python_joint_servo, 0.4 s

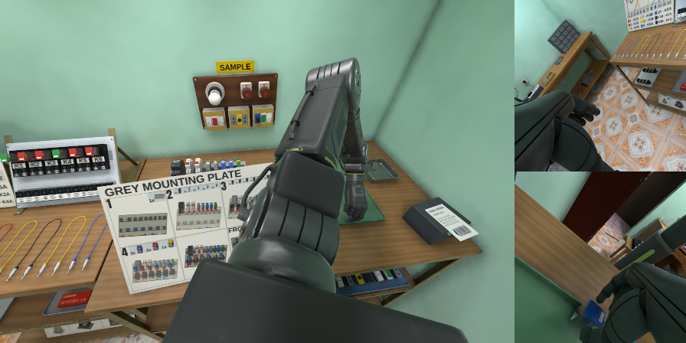R joints 18 108 -131 84 1 57 -37, -134 -546 846, 0 0 -100, -29 96 0, 21, tips 13 16 104, 13 62 105, 5 36 62, -8 34 56, -18 33 50. L joints 140 61 -123 114 87 -68 52, 507 257 1161, 0 0 -100, -100 0 0, 81, tips 13 10 103, 18 -89 104, 3 -90 105, -11 -90 102, -24 -88 86. Torso joints 731. Base. Head -75 43. Camera 73 -81 1407, 19 -71 -68, -97 -26 0
right.servo_j([0.308, 1.889, -2.292, 1.460, 0.024, 0.987, -0.645])
right.gripper.move(0.021)
right.move_thumb(0.013, 0.016, 0.104)
right.move_index(0.013, 0.062, 0.105)
right.move_middle(0.005, 0.036, 0.062)
right.move_ring(-0.008, 0.034, 0.056)
right.move_little(-0.018, 0.033, 0.050)
left.servo_j([2.445, 1.058, -2.143, 1.992, 1.522, -1.187, 0.912])
left.gripper.move(0.081)
left.move_thumb(0.013, 0.010, 0.103)
left.move_index(0.018, -0.089, 0.104)
left.move_middle(0.003, -0.090, 0.105)
left.move_ring(-0.011, -0.090, 0.102)
left.move_little(-0.024, -0.088, 0.086)
torso.move(0.731)
base.move(0.000, 0.000, 0.000)
head.move(-1.309, 0.751)

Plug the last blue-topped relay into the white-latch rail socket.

right.servo_j([0.318, 1.871, -2.306, 1.450, 0.037, 0.979, -0.650])
right.gripper.move(0.020)
right.move_middle(0.005, 0.037, 0.062)
right.move_ring(-0.008, 0.034, 0.055)
right.move_little(-0.017, 0.033, 0.050)
